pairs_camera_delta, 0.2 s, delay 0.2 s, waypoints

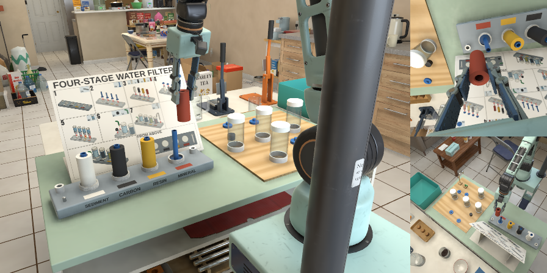R -62 -118 923, -13 81 58, -78 28 -56, 36. Base. Camera 483, -2 -92 -39

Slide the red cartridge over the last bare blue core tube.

position x=-22 y=+14 z=-11 rotation rx=-0.1 ry=-2.8 rz=-1.2 grip=-9 | base forward=+0 left=+0 turn_left=+0.0
